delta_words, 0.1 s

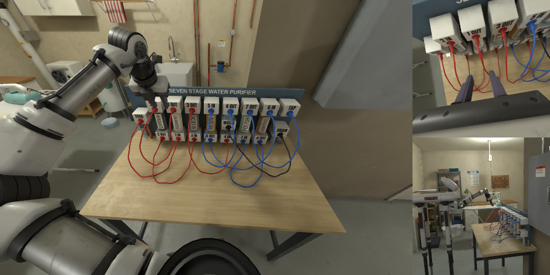R -177 249 484, 3 90 43, 100 0 -5, 35. Base. Camera 595, 0 65 76, 100 0 0

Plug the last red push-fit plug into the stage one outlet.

R left 1 up 16 near 26 tipaway 0 B500500500
